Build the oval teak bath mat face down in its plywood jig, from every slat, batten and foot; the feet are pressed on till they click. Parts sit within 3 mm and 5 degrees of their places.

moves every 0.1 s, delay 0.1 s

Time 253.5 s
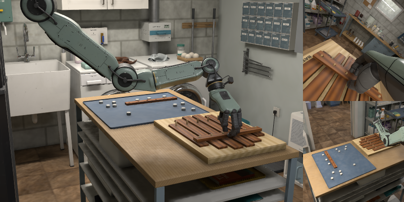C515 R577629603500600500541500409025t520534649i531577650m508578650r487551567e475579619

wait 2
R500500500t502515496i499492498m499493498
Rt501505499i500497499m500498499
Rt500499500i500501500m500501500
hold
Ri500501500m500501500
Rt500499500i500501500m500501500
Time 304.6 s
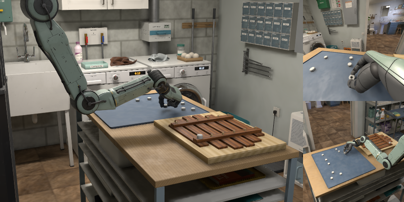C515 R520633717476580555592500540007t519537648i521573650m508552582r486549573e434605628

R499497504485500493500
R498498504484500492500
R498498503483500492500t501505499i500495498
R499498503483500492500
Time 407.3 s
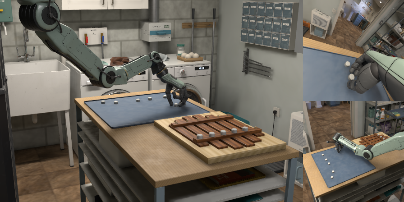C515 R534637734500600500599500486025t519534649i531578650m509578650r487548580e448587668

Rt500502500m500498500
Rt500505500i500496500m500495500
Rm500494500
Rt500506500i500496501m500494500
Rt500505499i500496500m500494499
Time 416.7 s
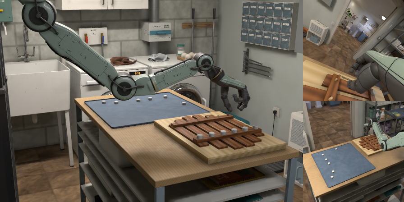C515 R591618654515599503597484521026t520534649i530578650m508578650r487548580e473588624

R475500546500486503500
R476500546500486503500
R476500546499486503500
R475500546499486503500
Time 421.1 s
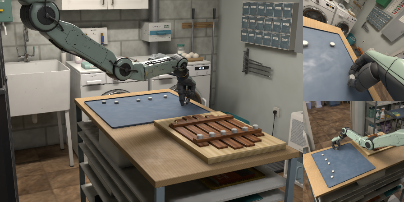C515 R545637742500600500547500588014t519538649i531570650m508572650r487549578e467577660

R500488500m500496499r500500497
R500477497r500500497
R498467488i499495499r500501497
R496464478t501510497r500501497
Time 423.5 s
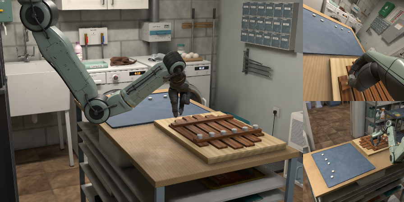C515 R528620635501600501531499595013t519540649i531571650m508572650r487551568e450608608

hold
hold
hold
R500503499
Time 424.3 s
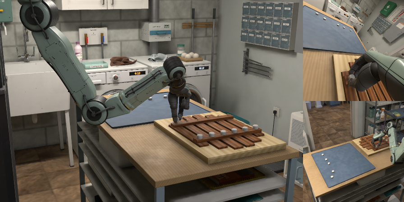C515 R528624633500600500530500595013t519540649i531571650m508572650r487551568e449608607

R500506500
hold
Rt502511497r500501499
hold
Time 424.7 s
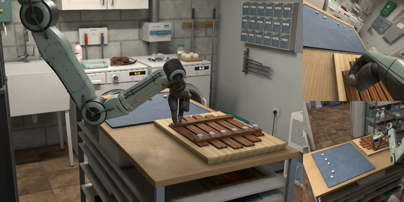C515 R528626634500600500530500595013t519540649i531571650m508572650r487551568e448609607

hold
Rt501505499i499497499m500497499
Rt499500500i500499500m500500501r500499501
Rt500499500i500501500m500501500
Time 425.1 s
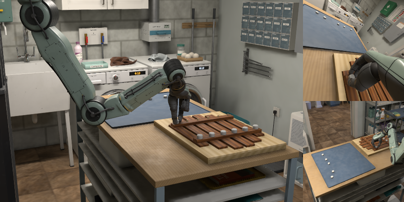C515 R528626633500600500530500595013t520540649i531571650m508572650r487552567e448609607

hold
R500501500t500500499i500501500m500501500
Rt500499500i500501500m500502500
Rt500495500i500506500m500506500
Rt500495500i500507499r500498505
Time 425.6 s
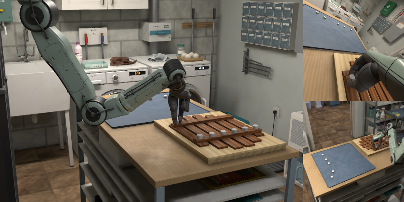C515 R528626633500600500530500595017t520537649i531573650m508574650r487551568e448609607

Rt500497500i500505500m500503500r500497507
Ri500501500r500498509
R500495500t500501500m500499500r500500507
R500486500
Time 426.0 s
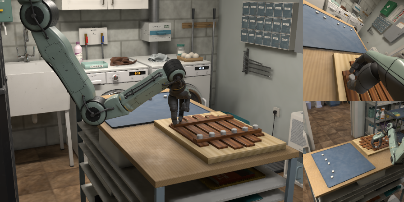C515 R528626634500600500530500595027t520533649i531579650m508579650r487548575e448609607

R503484506
R508492517r500500501
R509501519
R505505511
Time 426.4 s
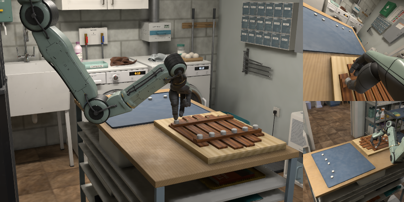C515 R529621637500600500530500595025t520534649i531578650m508578650r487549579e451607608

R501509502
R499513499
R499519499
R500523501
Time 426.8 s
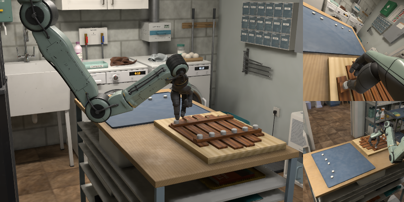C515 R531623639500600500530500595023t520536648i531578650m508578650r487549579e451607609

R500526501t500497501
Rt500496502
Rt500495502
R501525502t500494503
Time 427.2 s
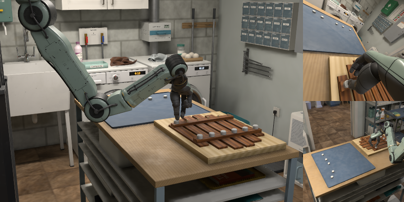C515 R530623639501600498531502595022t519538647i531578650m508578650r487549579e451607610

Rt500493503
R500520501t499493503
R500510501t499493503
R499500507t500492503
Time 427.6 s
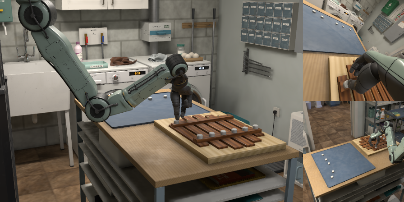C515 R530623639500600497530502595023t519537648i531578650m508578650r487549579e452607610

R496490516
R491485529
R487489543t500503499
R487496550t500505498
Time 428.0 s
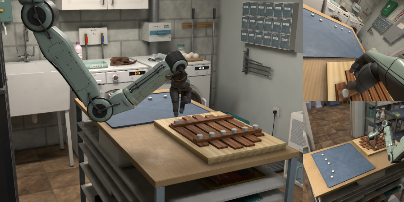C515 R529619647500600499530501595030t519529651i531578650m508578650r487549579e452607613

R488500551
R488500551
R487500550
R487500550
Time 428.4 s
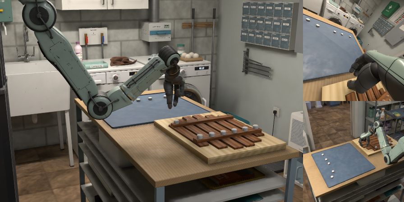C515 R524619669500600499530501595025t519534649i531578650m508578650r487549579e449607622

R487500551
R487500551
R487500551
R487500550
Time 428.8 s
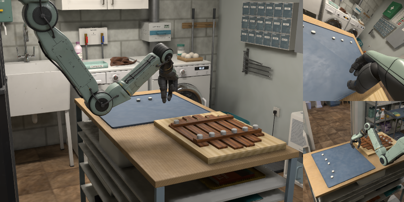C515 R518618692500600499530501595025t519534649i531578650m508578650r487549579e448606632

R487499550
R488500550
R488500550
R488500551
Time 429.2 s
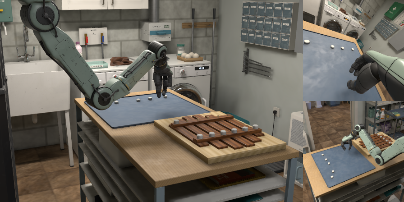C515 R512618715500600499530501595025t519534649i531578650m508578650r487549579e447603642

R487500550
R487500550
R488500550
R488502550
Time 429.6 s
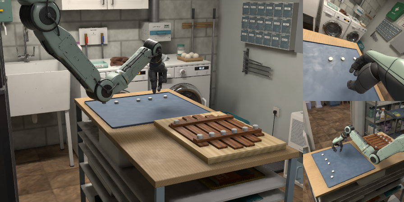C515 R507619738500600499530501595025t519534649i531578650m508578650r487549579e447598654

R488505550
R489512544
R492521534
R495524521
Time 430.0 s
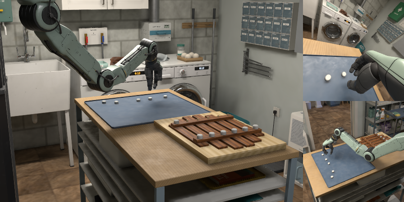C515 R501621760500600499530501595025t519534649i531578650m508578650r487549579e446590666

R499519508
R501512500
R501505498
R501501499
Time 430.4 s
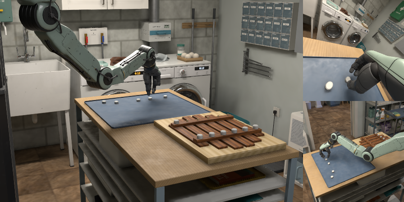C515 R500630766500600500530500595025t519534649i531578650m508578650r487549579e445589668

hold
hold
R501505500
R501510500
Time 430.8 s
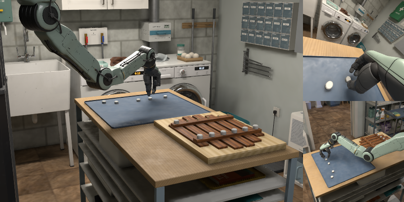C515 R500630766500600500530500595025t519534649i531578650m508578650r487549579e445590668

R500512500
R500511500
R500511500
R500509500
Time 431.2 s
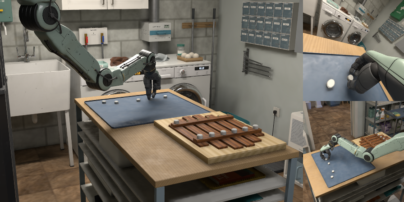C515 R500635766500600500530500595025t519534649i531578650m508578650r487549579e444590668

R500505499
hold
R500501500
hold
hold
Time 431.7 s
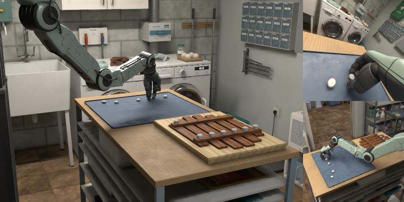C515 R500637765500600500530500595025t519534649i531578650m508578650r487549579e444591667

Rt500502500i500497500m500496500
Rt500504500i500495500m500494500
R500500500i500495500
Rt500505500i500495500m500494500
Rt500504500i500495500m500494500
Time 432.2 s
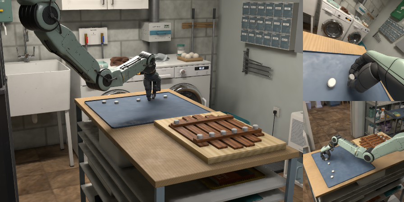C515 R500637765500600500530500595017t519537649i531573650m508573650r487549579e444591667

Rt500499500i500499500m500497500
Rt500504498i499498499m500499498
Rt501509497i499497498m500498497r500500497
Ri499497499m500498498r500500496
Rm500497499
